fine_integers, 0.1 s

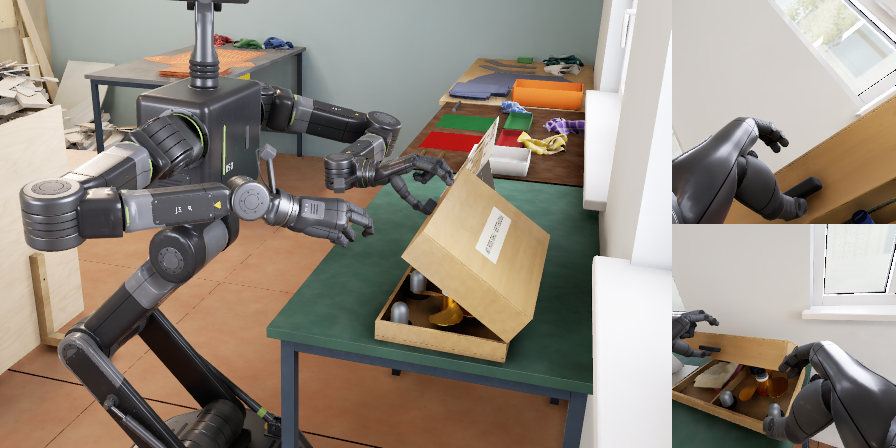R 401 -220 1041, 18 71 -68, 97 0 26, 60, tips 15 9 124, 24 84 125, 6 84 125, -10 40 66, -21 39 59. L 521 34 1046, 84 -2 -54, -54 1 -84, 68, tips 15 -4 125, 24 -87 125, 7 -87 125, -10 -40 66, -21 -39 60. Base. Camera 773 -1472 1556, -28 89 -36, 95 31 2
40079,-22029,104107,-17252,-19275,-10007,6001,1482,932,12436,2367,8434,12534,606,8430,12496,-1011,4036,6551,-2129,3948,5924,52145,3446,104641,-16099,16364,-8932,6847,1486,-357,12468,2365,-8711,12524,667,-8697,12532,-971,-4005,6595,-2096,-3865,5987,0,0,0

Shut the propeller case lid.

40090,-22029,104101,-17251,-19284,-10022,5980,1486,965,12432,2371,8437,12536,603,8447,12499,-1018,4035,6563,-2101,3950,5924,51800,3468,104175,-16039,16308,-8983,6448,1486,-857,12367,2360,-8677,12524,663,-8719,12534,-976,-3996,6588,-2069,-3863,5989,2,-4,0
